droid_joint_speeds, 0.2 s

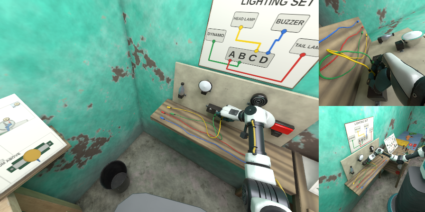R joints 37 16 77 52 -71 -76, 654 -249 85, 49 0 -87, 38 90 21, 1, tips 19 35 107, 19 57 109, 7 45 63, -10 43 56, -22 41 51. Torso joints 342. Base. Head 13 41. Camera 95 14 648, 71 17 -68, 22 -98 -1

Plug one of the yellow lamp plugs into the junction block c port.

[0.01, 0.00, -0.01, 0.00, 0.00, -0.01, 1.00, -0.012, -0.074, 0.055, -0.016, 0.072, 0.058, 0.000, 0.000, 0.000, 0.000, 0.000, 0.000, 0.000, 0.000, 0.000, 0.000, 0.000, 0.000, 0.00, 0.00, 0.00]
